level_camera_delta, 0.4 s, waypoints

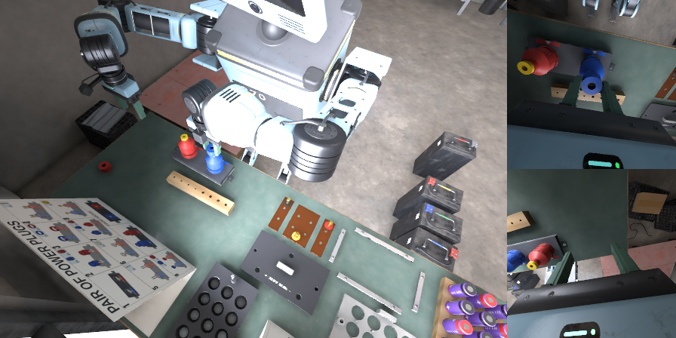R -381 580 587, 0 100 1, -86 0 51, 70. L -114 617 463, 1 100 1, 83 0 -55, 36. Base. Camera 754, 3 85 53, 100 -3 0

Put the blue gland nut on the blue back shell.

R500500500 L500508500500500500465 B500500500
